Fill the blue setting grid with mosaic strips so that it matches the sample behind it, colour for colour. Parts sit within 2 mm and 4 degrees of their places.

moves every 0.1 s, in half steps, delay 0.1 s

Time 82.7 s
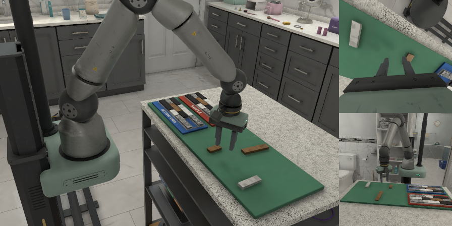C528 R553644454500600500416499555038e487525445

R545510409500538500500
R542516416498538499500
R535518432498536499500
R525518450498532499500
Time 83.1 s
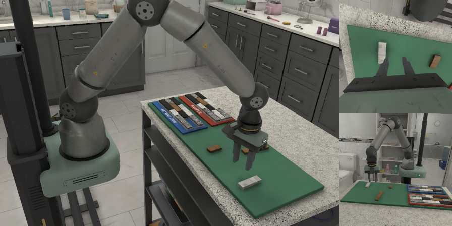C528 R563646434500600500436499577038e493531439

R514514469500522500500
R508510486500512500500
hold
hold
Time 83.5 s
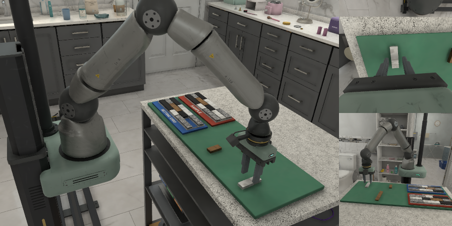C528 R567650426499600500451499587038e497535436

R500500500
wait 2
R500510500500502500500
R501522498
R500522500
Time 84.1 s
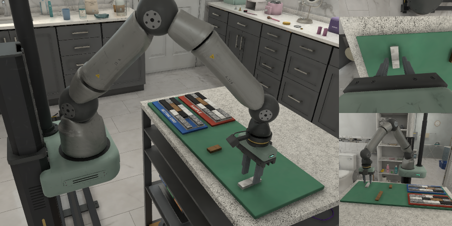C528 R567650426500600500451500587038e498535436

R500512500
R500504500
hold
hold
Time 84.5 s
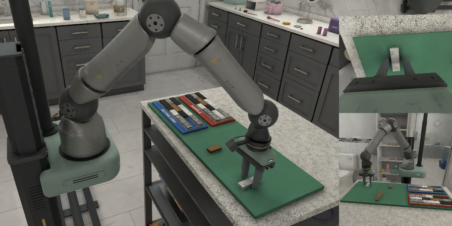C528 R567654426500600500452500587038e499536436

hold
R500500500500500500462
hold
hold
hold
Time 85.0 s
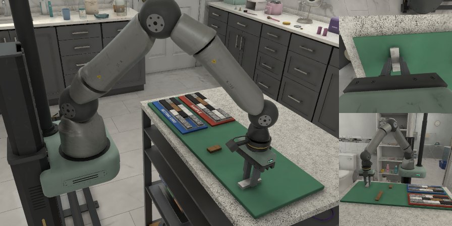C528 R567654425500600500452500587022e499536436

R498490504500494500500
R496472509500486500500
R490462522500476500500
R479466541500466500500
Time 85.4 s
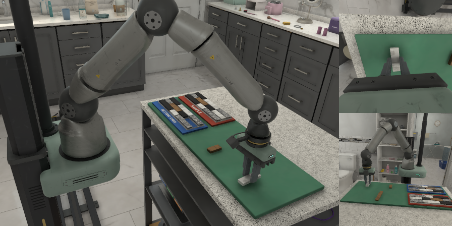C528 R567650427500600500445500584022e498535436

R470472561500462500500
R465480574500462500500
R461488581500462500500
R458494584500462500500
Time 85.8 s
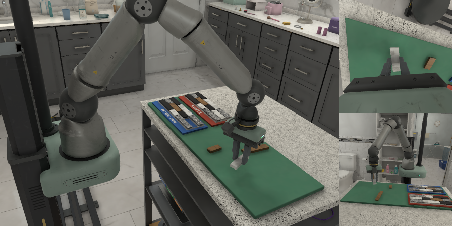C528 R560645441500600500424500565022e491529440

R458496584500462500500
R461498583502462501500
R461500583502462501500
R461500583500462500500
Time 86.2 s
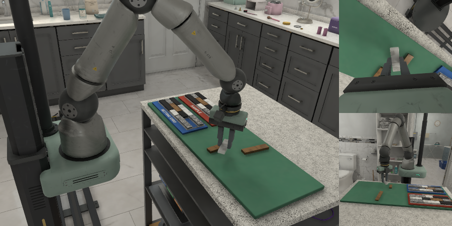C528 R551644459500600500408500540022e486524446

R461500583500462500500
R461498583500462500500
R459500582500462500500
R459500582500462500500
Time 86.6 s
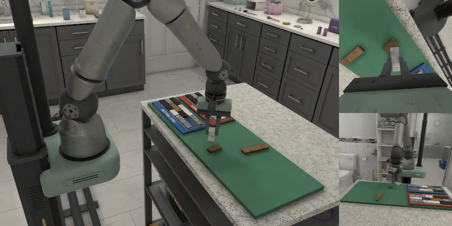C528 R542644478500600500401501512022e483522452

R461502583502462501500
R461504583501462503500
R462506579499462502500
R465510572500462500500
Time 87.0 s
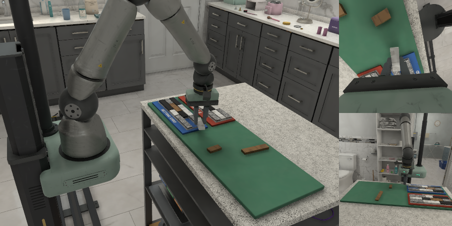C528 R534644496500600500402500482022e482521458

R469512559501466498500
R479512541500470500500
R489510526502476501500
R496506514502486501500
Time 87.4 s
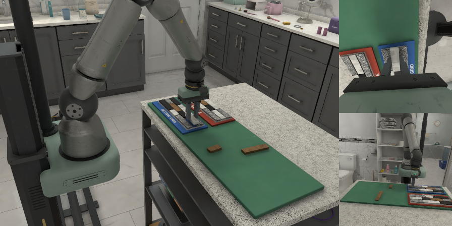C528 R528647508500600500409500458022e484523463

R498502505
hold
R500500500500500500500
hold
hold
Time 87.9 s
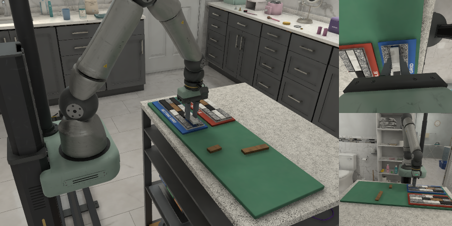C528 R527648509500600500411500454022e485523463

R501510498e511506496
R499518497
R498516499
R499508502
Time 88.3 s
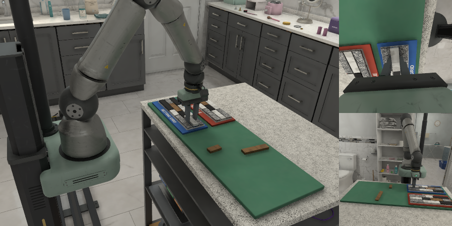C528 R527650509500600500411500455022e487524463

R500504500
hold
R500500500
hold
R500500500500500500516
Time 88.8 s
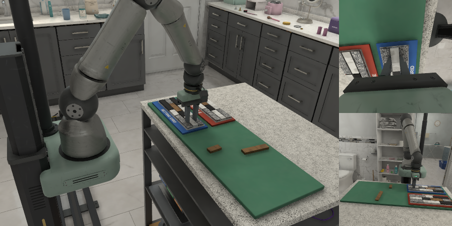C528 R527651509500600500411500455022e487525463

hold
hold
hold
R500498500
R500486500
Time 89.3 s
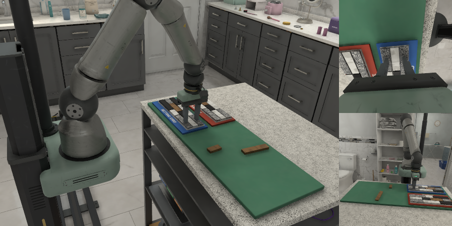C528 R527651509500600500411500455038e487525463

R499470502
R497446507
R493428515
R488420523
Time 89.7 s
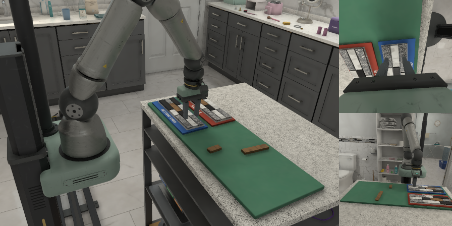C528 R527644510500600500411500454038e483522462

R484420530
R480420539
R475424546
R479440541
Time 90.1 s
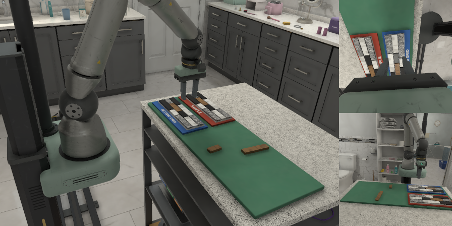C528 R524626516500600500411500455038e472517462

R484458530
R493480516
R498494505
hold
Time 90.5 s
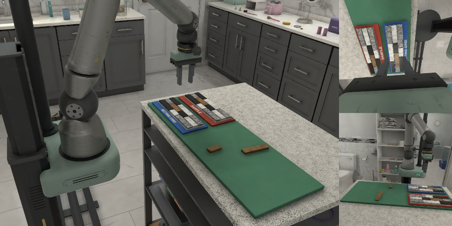C528 R520616523500600500411500455038e467515464

hold
R500500500
hold
hold
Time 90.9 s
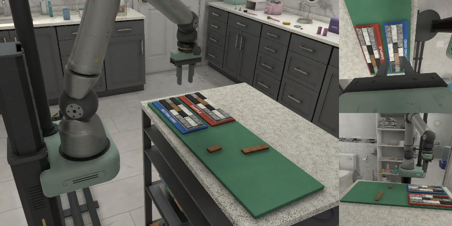C528 R520616523500600500411500455038e467515464

hold
hold
hold
hold
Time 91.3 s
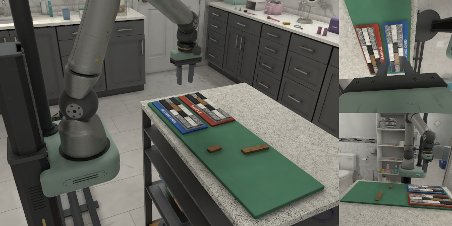C528 R520616523500600500411500455038e467515464

done
